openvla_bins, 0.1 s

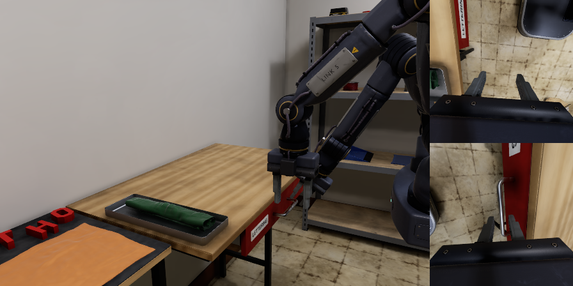R 284 190 1092, -41 79 46, -76 -57 31, 28. L 186 139 773, 3 97 24, 86 10 -50, 60. Base. Camera 1219, -3 -97 -24

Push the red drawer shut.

135 120 128 124 129 123 74 128 128 128 128 128 128 139 128 128 128
